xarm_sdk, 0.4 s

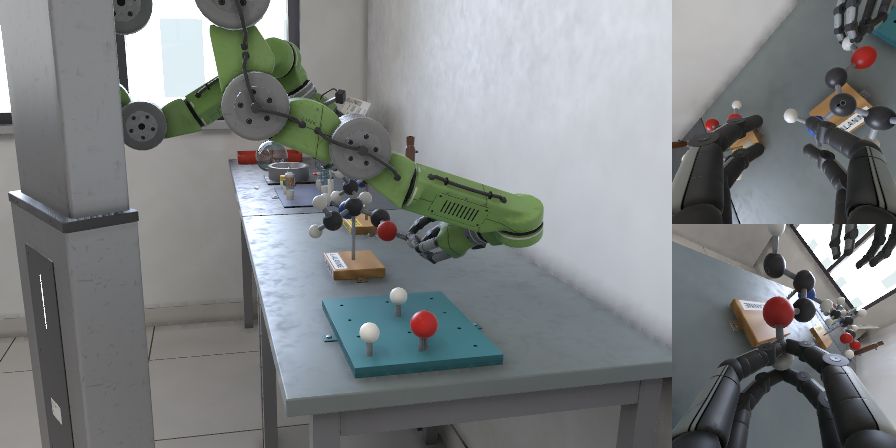R 482 -219 78, 5 94 -35, 68 22 70, 0, tips 20 -3 145, 18 6 146, -18 3 145, -18 -6 146. L 485 8 221, 52 -25 -82, -84 -34 -43, 47, tips 18 31 146, 18 -31 146, -18 -31 146, -18 31 146. Base. Camera -464 -1068 444, 63 73 -26, 76 -65 0
right.set_servo_cartesian([482.3, -218.7, 78.1, 116.6, -38.8, 159.5])
right.set_gripper_position(0)
right.move_thumb(19.8, -2.8, 144.7)
right.move_index(18.4, 5.7, 146.4)
right.move_middle(-18.4, 3.0, 144.7)
right.move_ring(-18.4, -5.9, 145.6)
left.set_servo_cartesian([485.0, 7.9, 221.2, -152.3, -22.6, -79.3])
left.set_gripper_position(315)
left.move_thumb(18.3, 31.3, 146.4)
left.move_index(18.4, -31.5, 146.3)
left.move_middle(-18.4, -31.1, 146.3)
left.move_ring(-18.4, 31.4, 146.4)
base.move(0.0, 0.0, 0.0)

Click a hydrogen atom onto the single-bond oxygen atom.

right.set_servo_cartesian([478.0, -213.1, 81.0, 116.5, -38.8, 159.7])
right.move_thumb(18.7, 27.3, 122.3)
right.move_index(18.4, -40.8, 106.8)
right.move_middle(-18.4, -38.3, 108.6)
right.move_ring(-18.4, 37.6, 108.3)
left.set_servo_cartesian([485.4, 7.4, 221.0, -152.3, -22.6, -79.3])
left.set_gripper_position(316)
left.move_thumb(17.9, 31.9, 146.1)
left.move_index(18.4, -31.4, 146.3)
left.move_middle(-18.4, -31.6, 146.3)
left.move_ring(-18.4, 31.3, 146.5)
